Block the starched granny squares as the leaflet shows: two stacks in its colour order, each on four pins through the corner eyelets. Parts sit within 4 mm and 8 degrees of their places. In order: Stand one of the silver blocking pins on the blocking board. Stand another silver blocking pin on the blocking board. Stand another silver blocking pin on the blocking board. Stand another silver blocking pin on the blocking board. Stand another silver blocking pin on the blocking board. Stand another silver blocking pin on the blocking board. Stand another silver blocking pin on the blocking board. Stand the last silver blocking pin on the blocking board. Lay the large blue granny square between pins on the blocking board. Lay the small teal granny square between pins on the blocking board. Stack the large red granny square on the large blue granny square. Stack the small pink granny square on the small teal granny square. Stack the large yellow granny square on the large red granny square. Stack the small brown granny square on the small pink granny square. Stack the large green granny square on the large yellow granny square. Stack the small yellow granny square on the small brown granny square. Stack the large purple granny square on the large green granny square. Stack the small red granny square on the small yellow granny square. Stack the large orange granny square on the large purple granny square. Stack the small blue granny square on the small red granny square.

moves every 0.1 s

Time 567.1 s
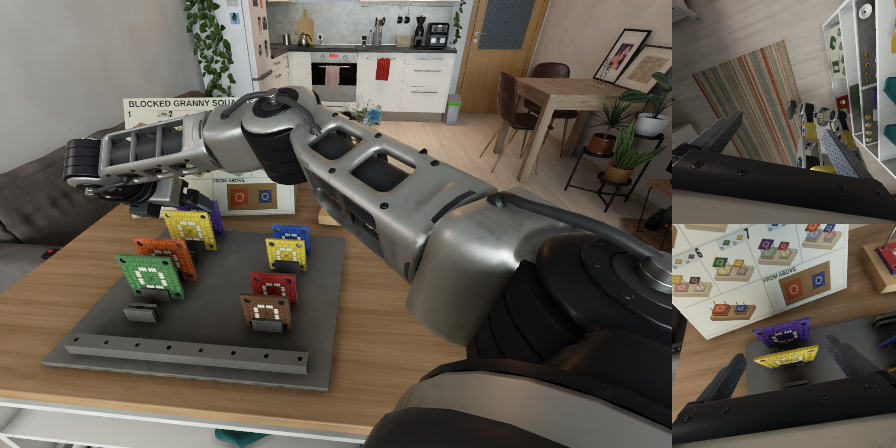C534 R424586389506571570600500491110e490532335 L403559200500600500560500580110e414532135 E447534

R500505501
R500512501
R500517500
R500519500500499499500
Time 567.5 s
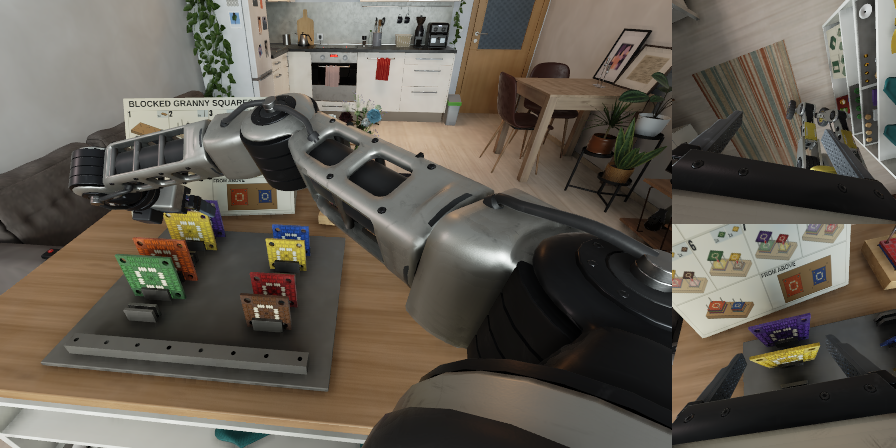C534 R425590389506571570600500491110e490534335 L403559200500600500560500580110e414532135 E447534

R500517500
R500513500500500500500
R500507500
hold
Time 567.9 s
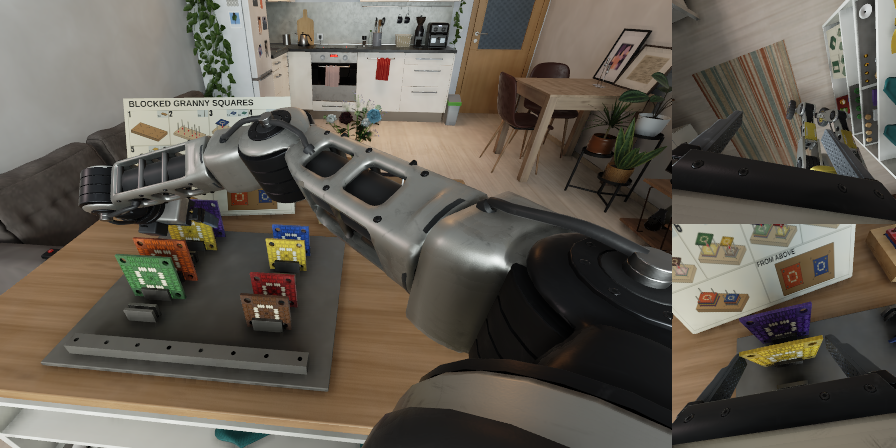C534 R425596389506571570600500491110e489537335 L403558200500600500560500580110e414532135 E447534

hold
R500500500500500500460
R500500500500500500460
R500500500500500500460
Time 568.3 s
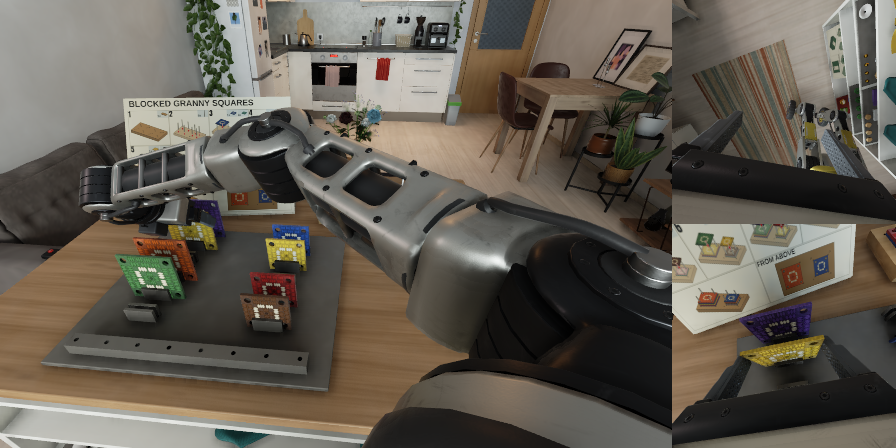C534 R425596389506571570600500491097e489537335 L403559200500600500560500580110e414532135 E447534

R500500500500500500490
R500500500500500500490
R500500500500500500490
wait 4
R500492500
R500483500
R500470500
